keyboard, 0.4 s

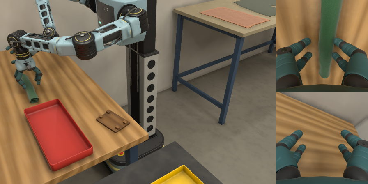R -639 574 1203, -86 39 -34, -49 -42 76, 80, tips 19 -48 131, 19 48 131, -19 48 131, -19 -48 131. L -520 644 1065, 0 100 0, -84 0 -54, 48, tips 19 32 131, 19 -32 131, -19 -32 131, -19 32 131. Base. Camera 685, 0 55 84, 100 0 0

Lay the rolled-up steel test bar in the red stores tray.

L> a2 f14 s1
